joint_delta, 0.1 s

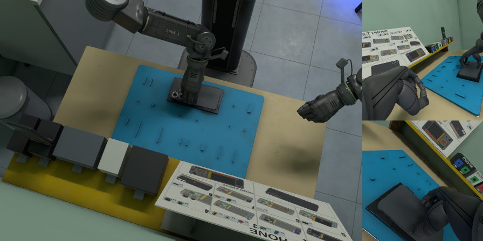R joints 103 12 -125 123 46 -73 125, 416 2 41, 0 0 -100, 100 1 0, 50, tips 12 8 104, 17 71 105, 3 70 105, -11 71 102, -22 70 93. L joints 95 95 -106 112 136 -39 -32, 430 322 145, 0 -50 -86, -86 44 -26, 0, tips 14 -34 90, 16 -43 91, 6 -37 57, -8 -35 51, -18 -34 46. Torso joints 769. Base. Camera 855 113 1068, -30 -12 -95, -28 96 -3

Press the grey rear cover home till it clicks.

R506496497501507503501501t500500500i500500500m500500501r500500500l499503499 L503499505499496493510501t501498500i501502499m500500500r500500500l500500499 T496 B500500500
